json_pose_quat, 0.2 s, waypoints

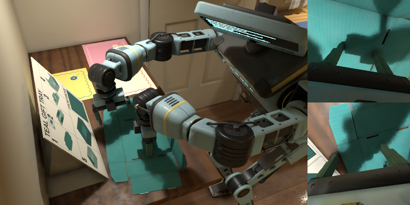R 652 -81 46, -16 1 -99, -98 8 16, 110. L 566 57 15, 0 0 -100, 10 99 0, 76. Base. Camera 768 739 823, -24 -72 -65, -95 30 2
{"right": {"position": [0.652, -0.081, 0.046], "rotation": [0.055, 0.675, -0.734, -0.060], "gripper": 0.110}, "left": {"position": [0.566, 0.057, 0.015], "rotation": [0.001, -0.051, -0.999, 0.000], "gripper": 0.076}, "base": [0.000, 0.000, 0.000]}

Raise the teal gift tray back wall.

{"right": {"position": [0.655, -0.082, 0.029], "rotation": [0.057, 0.675, -0.733, -0.062]}, "left": {"position": [0.566, 0.058, 0.006], "rotation": [0.003, -0.047, -0.999, -0.004]}}
